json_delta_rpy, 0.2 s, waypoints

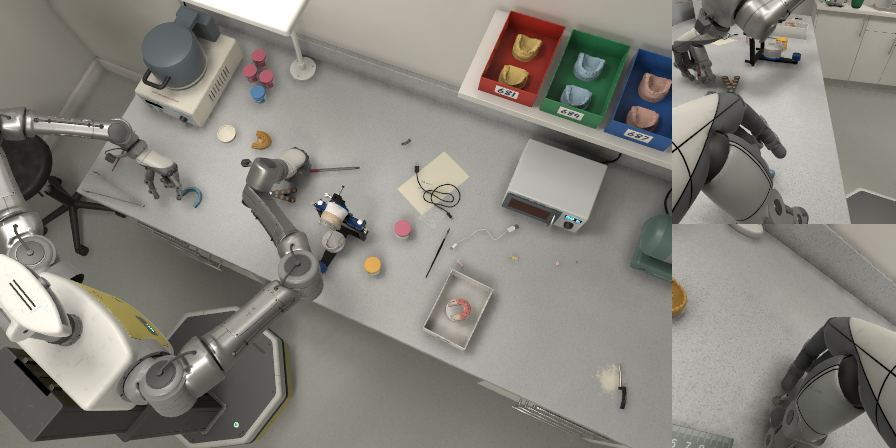R 735 26 9, 0 -1 -100, 100 2 0, 10, tips 17 32 122, 18 69 123, 7 47 80, -11 43 71. L 420 266 90, -52 -35 -78, -57 82 1, 36, tips 13 -15 134, 16 -87 136, 7 -47 80, -11 -43 71. Base. Camera 382 -651 1599, 17 28 -95, 62 -78 -12

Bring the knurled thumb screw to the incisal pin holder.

{"right": {"position": {"x": 0.3, "y": 0.5, "z": -5.5}, "rotation": {"roll": 0.2, "pitch": 0.0, "yaw": -0.1}, "grip": 0.10, "thumb": {"thumb_x": -0.4, "thumb_y": -1.1, "thumb_z": 0.1}, "index": {"index_x": 0.2, "index_y": 1.1, "index_z": 0.5}, "middle": {"middle_x": -0.3, "middle_y": 0.1, "middle_z": 0.2}, "ring": {"ring_x": -0.3, "ring_y": 0.2, "ring_z": 0.1}}, "left": {"position": {"x": -0.1, "y": 0.7, "z": -0.2}, "rotation": {"roll": -0.2, "pitch": 0.0, "yaw": -0.3}, "grip": 0.35, "thumb": {"thumb_x": 0.2, "thumb_y": 0.0, "thumb_z": 0.0}, "index": {"index_x": -0.1, "index_y": -0.7, "index_z": -0.6}, "middle": {"middle_x": 0.0, "middle_y": 0.0, "middle_z": 0.1}, "ring": {"ring_x": 0.0, "ring_y": -0.4, "ring_z": -0.3}}, "base": {"forward": 0.0, "left": 0.4, "turn_left": 0.0}}
